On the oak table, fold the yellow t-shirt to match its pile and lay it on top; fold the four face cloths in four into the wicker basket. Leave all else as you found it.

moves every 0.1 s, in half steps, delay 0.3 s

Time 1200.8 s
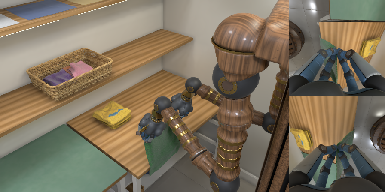C533 R534746571472592527497527404001t500490679i513504680m502511681r490499681e645709507 L493746529472592527404473494001t500510681i511499680m501489682r490502681e567709424

R472520528498500498500 L472522526498500498500
R472522528498500496500 L472522526498500496500
R474526526498500498500 L472524526498500496500
R474528526496500498500 L474526526498500498500
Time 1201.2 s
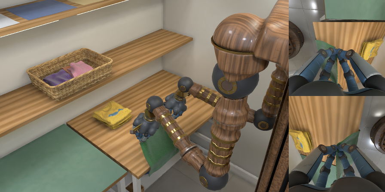C533 R527751578474593525498525403001t500490679i513504680m502511681r490499681e637709513 L486751535474593525403475495001t500510681i511499680m501489682r490502681e559709430

R476528524 L476528524498500498500
R478528524498500498500 L476530522496500498500
R480530522498500496500 L478530520496500496500
R482532520498500496500 L480530520
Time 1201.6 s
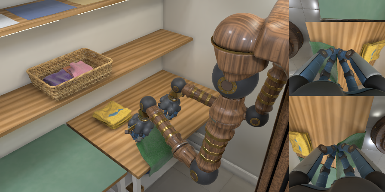C533 R521757584477595522498523403001t500490679i513504680m502511681r490499681e630708519 L480757541477595523403477495001t500510681i511499680m501489682r490502681e550708436

R482532518498500498500 L480530518498500498500
R482528518496500498500 L482530516498500496500
R482526518496500498500 L482526518498500496500
R482524520498500498500 L482524518
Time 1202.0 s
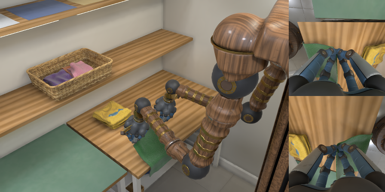C533 R516765588479596521499521402001t500490679i513504680m502511681r490499681e623706524 L475765546479596520402480495001t500510681i511499680m501489682r490502681e543706441

R484520520498500496500 L482518518498502498500
R482516518 L482516518498502498500
R482514518498500498500 L482512518498500498500
R482512518 L482510518
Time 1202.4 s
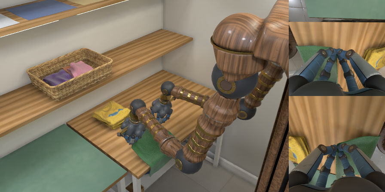C533 R512771593481597518499518402001t500490679i513504680m502511681r490499681e617704529 L471771550481597518402482496001t500510681i511499680m501489682r490502681e537704446

R484508518 L482508516500500498500
R486506516498500498500 L484506514500500498500
R486506514 L486506514498500498500
R488504512 L486504512
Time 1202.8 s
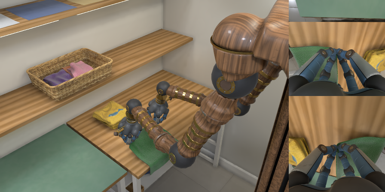C533 R507774597483597517500517401001t500490679i513504680m502511681r490499681e611701533 L466774554483597516401483496001t500510681i511499680m501489682r490502681e532702452

R494502508 L492502506
hold
hold
hold
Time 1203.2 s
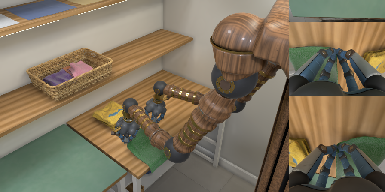C533 R504776600484597516500516401001t500490679i513504680m502511681r490499681e606699537 L463776558484598515401485496001t500510681i511499680m501489682r490502681e527699456

hold
R506496494502498502500 L506496494502500502500
R512494488506498506500 L512494488506500506500
R518492484508500508500 L518490484506500508500
